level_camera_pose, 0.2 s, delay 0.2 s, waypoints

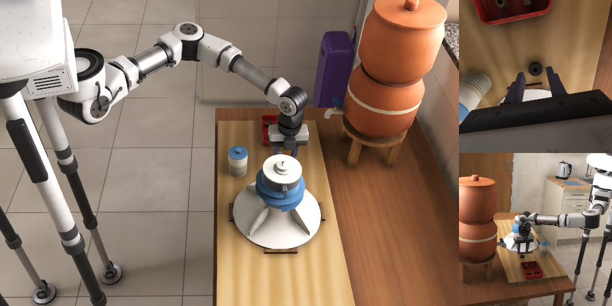R 175 1017 974, -1 100 0, 100 1 6, 41. Camera 1078, 0 72 70, 100 -1 0
R544754493499600500600501506041

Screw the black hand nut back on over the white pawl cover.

R544761493
